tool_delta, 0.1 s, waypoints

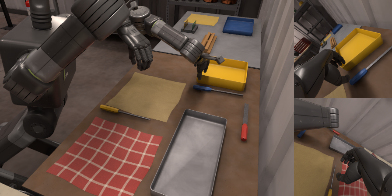R -26 396 757, 0 100 0, 81 0 -58, 40, tips 15 20 124, 21 74 126, 4 75 125, -12 74 122, -27 77 109. L 247 529 912, 9 97 21, -48 23 -85, 39, tips 15 -20 124, 21 -74 126, 4 -75 125, -12 -73 122, -27 -76 109. Base. Camera 607, 0 59 81, 100 0 0

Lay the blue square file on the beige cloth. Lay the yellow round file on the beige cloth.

R482485530500500529491t500503500i500496499m500497499r500498500l500499500 L523509511502500495491t500497500i500504500m500503499r500501500l500501500 B500500500
